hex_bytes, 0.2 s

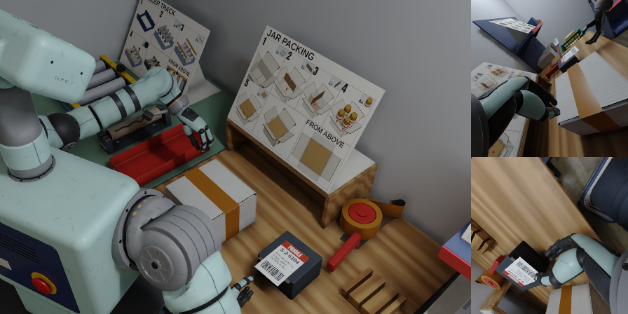R 32 998 644, 75 8 66, -8 100 -4, 36, tips 13 15 104, 18 64 105, 4 63 105. L -95 901 1019, 15 98 -9, -85 18 49, 5, tips 13 -31 105, 18 -48 105, 4 -48 105. Base. Camera 1084, 0 68 74, 100 0 0

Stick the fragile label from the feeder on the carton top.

7F78247EA8647A67C08C9800800800800800800800800800800800800800800800F27800800800800800800800800800800800800
